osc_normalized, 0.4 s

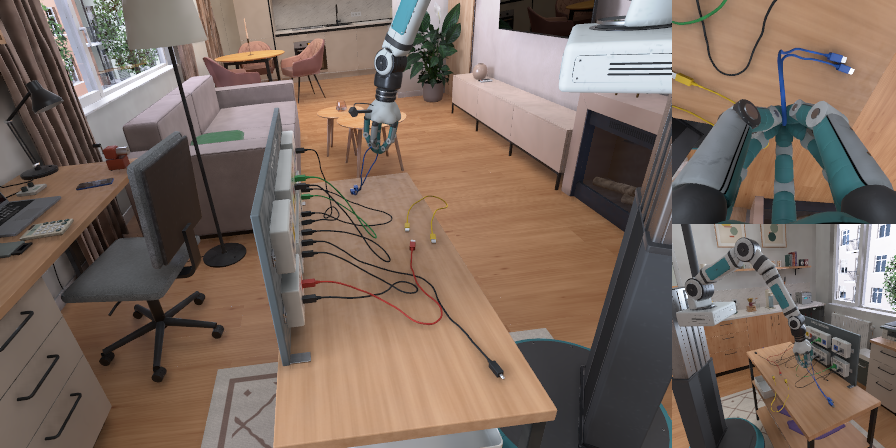R 635 -77 994, 17 3 -98, -6 -100 -4, 2, tips 0 -9 145, 9 -3 145, 5 8 145, -5 7 146, -9 -3 146. Base. Camera 146 1029 1410, 45 -75 -48, -88 -47 -9

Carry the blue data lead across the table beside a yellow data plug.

[-0.272, 0.227, -0.421, -0.091, -0.144, -0.033, 1.00, 0.000, 0.000, 0.000, 0.000, 0.000, 0.000, 0.000, 0.000, 0.000, 0.000, 0.000, 0.000, 0.000, 0.000, 0.000, 0.000, 0.000, 0.000]
